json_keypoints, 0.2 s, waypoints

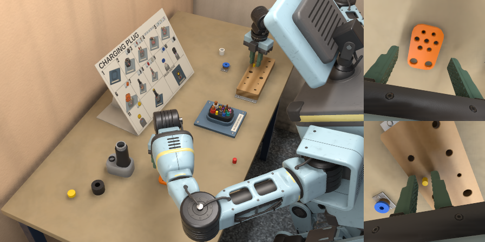R 483 -340 54, 0 -1 -100, -98 18 0, 22. L 502 307 45, 0 -1 -100, 96 27 0, 76. Base. Camera 42 989 1091, 36 -60 -71, -86 -52 0
{"right": {"points": [483.4, -339.5, 174.1, 503.5, -344.2, 54.1, 462.7, -336.6, 54.1]}, "left": {"points": [501.8, 307.5, 165.3, 548.0, 319.7, 45.3, 456.0, 293.8, 45.3]}, "base": [0.0, 0.0, 0.000]}

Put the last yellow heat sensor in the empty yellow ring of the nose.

{"right": {"points": [483.5, -339.6, 174.0, 493.0, -342.2, 54.0, 473.4, -338.6, 54.0]}}
